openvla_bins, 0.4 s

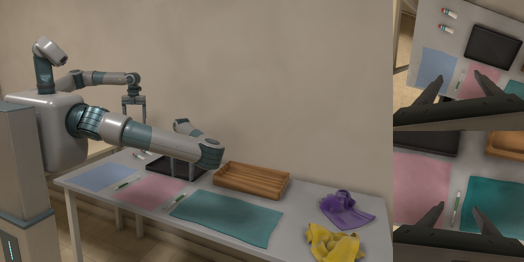R -70 224 1410, -1 96 28, 88 14 -45, 89. L -359 -42 1649, -1 96 28, 100 2 -5, 98. Base. Camera 1532, 1 -96 -28

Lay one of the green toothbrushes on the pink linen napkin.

128 137 131 128 128 129 155 116 160 187 130 73 113 179 128 128 128
